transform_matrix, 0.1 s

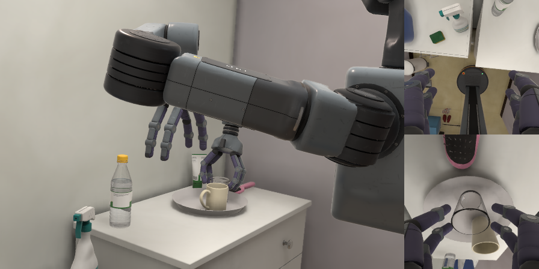R 690 -510 78, -1 31 -95, -100 -5 0, 84, tips 22 -52 175, 22 52 176, -22 52 175, -22 -52 175. L 534 33 305, 0 0 -100, 0 -100 0, 151, tips 22 88 176, 22 -88 176, -22 -88 176, -22 88 176. Camera -120 1051 544, 49 -85 -16, -86 -51 6
right matrix: 0.049 -0.999 -0.014 0.690 -0.949 -0.051 0.310 -0.510 -0.310 -0.002 -0.951 0.078; gripper: 0.084; thumb: 0.022 -0.052 0.175; index: 0.022 0.052 0.176; middle: -0.022 0.052 0.175; ring: -0.022 -0.052 0.175
left matrix: 1.000 0.001 -0.001 0.534 0.001 -1.000 0.000 0.033 -0.001 0.000 -1.000 0.305; gripper: 0.151; thumb: 0.022 0.088 0.176; index: 0.022 -0.088 0.176; middle: -0.022 -0.088 0.176; ring: -0.022 0.088 0.176

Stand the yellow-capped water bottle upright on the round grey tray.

right matrix: 0.049 -0.999 -0.014 0.690 -0.949 -0.051 0.310 -0.510 -0.310 -0.002 -0.951 0.089; gripper: 0.085; thumb: 0.022 -0.053 0.175; index: 0.022 0.053 0.176; middle: -0.022 0.053 0.175; ring: -0.022 -0.053 0.176
left matrix: 1.000 0.001 0.000 0.534 0.001 -1.000 0.000 0.032 0.000 0.000 -1.000 0.305
